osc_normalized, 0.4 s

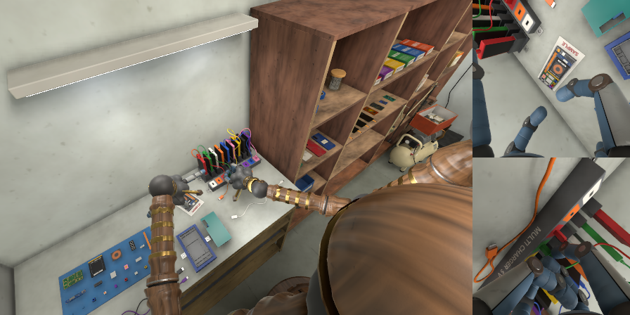R 794 -40 63, 90 -3 -44, 44 -7 89, 0, tips 0 33 116, 13 0 175, 1 -8 151, -11 1 175. L 749 274 188, 45 -21 -87, -89 -14 -43, 29, tips 0 24 163, 146 0 158, 0 -25 162, -146 0 158. Base. Camera 138 368 1020, 55 -38 -74, -59 -81 -3

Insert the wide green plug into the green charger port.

[0.000, 0.000, 0.000, 0.000, 0.000, 0.000, 1.00, 0.000, 0.000, 0.000, -0.015, -0.001, -0.003, 0.000, 0.000, 0.000, -0.013, -0.004, 0.019, -0.002, 0.000, 0.002, 0.000, 0.000, 0.000, 0.70, 0.000, 0.000, 0.000, 0.000, 0.000, 0.000, 0.000, 0.000, 0.000, 0.000, 0.000, 0.000, 0.000, 0.000, 0.000]
